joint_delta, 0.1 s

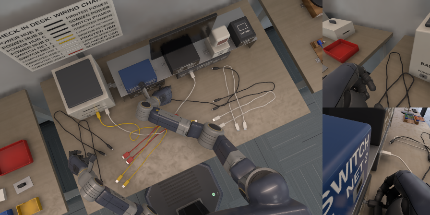R joints -9 47 -45 52 -13 -101 144, 601 -104 776, 46 -5 -89, -9 -100 0, 0, tips 14 37 105, 19 59 108, 7 45 62, -10 43 56, -22 42 51. L joints 2 6 23 120 2 -80 36, 456 331 874, 38 -29 -88, -61 -79 0, 13, tips 17 -27 107, 17 -67 108, 7 -43 74, -10 -40 66, -22 -39 59. Torso joints 538. Base. Camera 302 36 1996, 17 -8 -98, -42 -91 0

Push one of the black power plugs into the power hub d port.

R492513504478504515499500t508523484i506473477m500499501r500500500l501500500 L500501500498500500500501t500500500i499499500m500500500r500500500l500501500 B500500500
